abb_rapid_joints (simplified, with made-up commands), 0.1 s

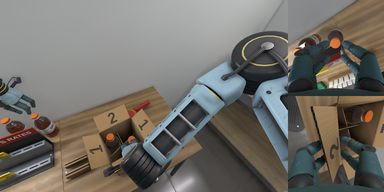R joints 107 2 -117 131 -120 67 -66, 287 46 248, 36 17 -92, 83 38 40, 21, tips 18 -19 130, 19 18 131, -19 19 131, -19 -17 131. L joints 87 74 -97 68 -86 74 -100, 492 556 260, 10 0 -99, -6 -100 0, 26, tips 19 21 131, 19 -21 131, -19 -21 131, -19 21 131. Torso joints 902. Base. Head 0 48. Camera 134 3 751, 67 0 -74, 0 -100 0
T_ROB_R: MoveAbsJ [106.7,1.8,-117.0,131.4,-119.9,66.6,-66.3], v10, fine, tool0;
T_ROB_R: g_MoveTo 20.8;
T_ROB_R: Set_thumb [18.2,-19.0,130.4];
T_ROB_R: Set_index [18.6,18.1,130.9];
T_ROB_R: Set_middle [-18.6,19.0,131.0];
T_ROB_R: Set_ring [-18.6,-16.8,130.9];
T_ROB_L: MoveAbsJ [86.6,74.3,-96.7,68.0,-86.3,74.2,-100.1], v10, fine, tool0;
T_ROB_L: g_MoveTo 25.7;
T_ROB_L: Set_thumb [19.1,20.6,131.1];
T_ROB_L: Set_index [18.6,-21.3,131.2];
T_ROB_L: Set_middle [-18.6,-21.0,130.8];
T_ROB_L: Set_ring [-18.6,21.0,130.8];
Set_torso [902.4];
Set_base [0.0,0.0,0.0];
Set_head [0.0,48.0];

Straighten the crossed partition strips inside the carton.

T_ROB_R: MoveAbsJ [106.7,1.5,-117.0,131.5,-120.2,66.9,-65.9], v20, fine, tool0;
T_ROB_R: g_MoveTo 22.3;
T_ROB_R: Set_thumb [18.1,-19.1,131.0];
T_ROB_R: Set_index [18.6,19.2,130.9];
T_ROB_R: Set_middle [-18.6,19.3,131.3];
T_ROB_R: Set_ring [-18.6,-18.9,130.8];
T_ROB_L: MoveAbsJ [86.6,74.3,-96.7,68.1,-86.4,74.2,-100.0], v10, fine, tool0;
T_ROB_L: Set_thumb [19.1,20.8,131.1];
T_ROB_L: Set_index [18.6,-21.2,131.3];
T_ROB_L: Set_middle [-18.6,-20.5,130.9];
T_ROB_L: Set_ring [-18.6,21.2,130.8];
Set_base [0.0,0.1,0.0];
